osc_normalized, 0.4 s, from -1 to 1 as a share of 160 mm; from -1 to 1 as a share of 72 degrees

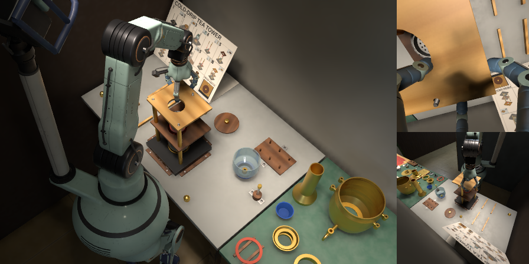R 383 -6 1018, -2 0 -100, 97 25 -2, 79, tips 0 -52 146, 41 20 146, -39 21 146. Base. Camera -525 -499 2256, 51 23 -83, 42 -91 1

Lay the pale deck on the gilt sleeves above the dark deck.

[0.002, 0.014, 0.014, -0.002, -0.002, -0.001, 0.11, 0.000, 0.000, 0.000, 0.000, 0.000, 0.000, 0.000, 0.000, 0.000, 0.000, 0.000, 0.000]
